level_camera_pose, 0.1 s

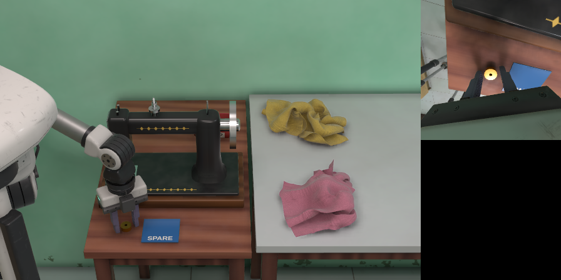R -229 1195 1243, 0 100 0, 90 0 44, 38. Camera 1212, -1 60 80, 100 2 0
R443799561500600500590500544038

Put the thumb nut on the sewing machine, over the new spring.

R443799561500600500590500543016
